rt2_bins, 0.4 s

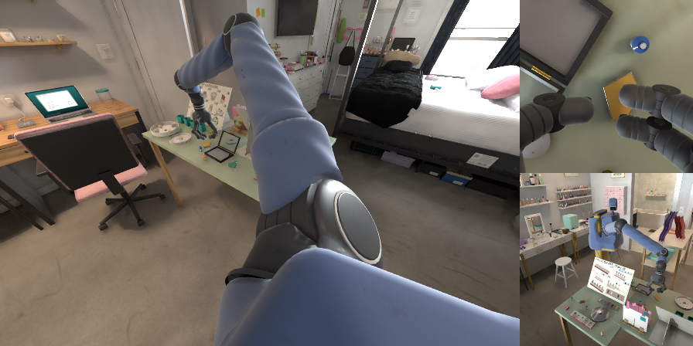R 775 -830 864, -4 -2 -100, 96 27 -4, 19, tips 0 -22 158, 15 20 160, -15 20 160. Base. Head -66 39. Camera 91 -87 1375, 31 -71 -64, -91 -41 0

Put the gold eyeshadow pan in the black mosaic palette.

0 134 125 123 128 125 96 176 128 117 128 128 140 128 128 140 128 128 128 128 128 128
